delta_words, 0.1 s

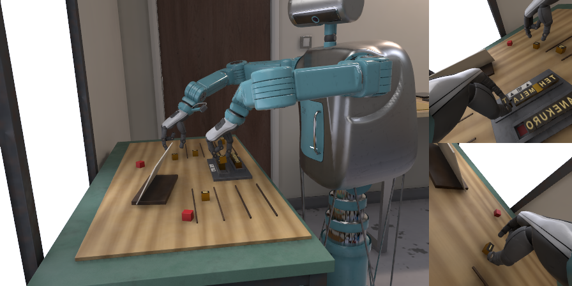R -170 336 1349, 0 100 0, -94 0 -34, 27, tips 15 18 124, 15 76 126, 6 43 74. L 9 327 1149, 12 95 27, 98 -16 13, 10, tips 16 -28 124, 16 -60 125, 7 -45 62. Base. Camera 401, -1 24 97, 100 4 0

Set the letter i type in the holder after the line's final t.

R right 0 open 1t500500500i500500500m500500500 L right 0 close 10t501488497i502511496m500500501 B500500500
